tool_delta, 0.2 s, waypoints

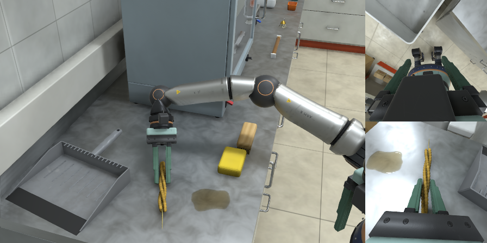R -54 721 794, 3 71 -70, -100 0 -4, 19. L 300 540 437, 0 100 0, -46 0 89, 80. Camera 736, 0 56 83, 100 0 0

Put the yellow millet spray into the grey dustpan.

R500500500500500500497
